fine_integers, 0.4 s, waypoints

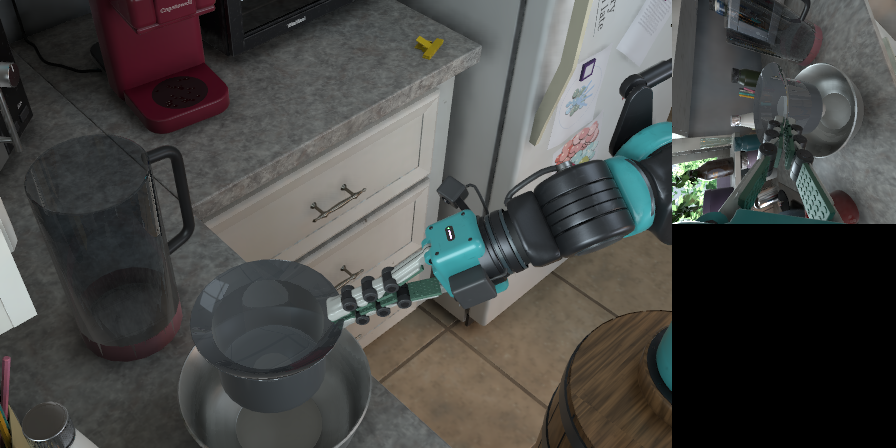R 460 476 1128, 53 69 -49, -29 -39 -87, 2. Camera 83 828 1763, 53 -47 -70, -67 -74 0
45999,47649,112770,-19994,6679,-3983,234

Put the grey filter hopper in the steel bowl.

45885,47523,107782,-20030,6604,-3938,0
